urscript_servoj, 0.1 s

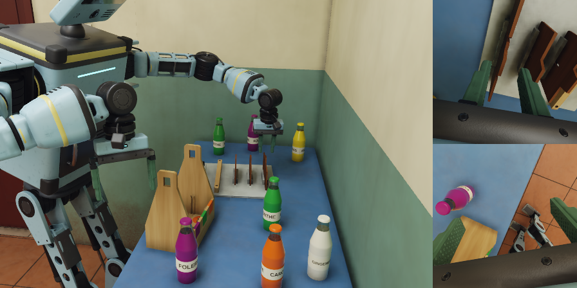R joints 91 58 -69 120 -98 103 -79, 417 -288 294, 9 -8 -99, -67 -74 0, 110. L joints 100 50 -106 67 92 -75 -50, 543 450 149, -3 7 -100, -92 -40 0, 35. Torso joints 492. Base. Camera 902 -921 697, -36 86 -35, 92 39 1
servoj([1.5865, 1.0112, -1.2122, 2.0930, -1.7153, 1.7984, -1.3747]) # right
rq_move(0) # right
servoj([1.7418, 0.8732, -1.8420, 1.1634, 1.6024, -1.3079, -0.8650]) # left
rq_move(174) # left
set_torso([0.492])
set_base([0.000, 0.000, 0.0000])

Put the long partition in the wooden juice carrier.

servoj([1.5865, 1.0118, -1.2120, 2.0940, -1.7151, 1.7985, -1.3742]) # right
servoj([1.7174, 0.8727, -1.8397, 1.1532, 1.5893, -1.2755, -0.9294]) # left
set_base([0.000, 0.000, -0.0001])
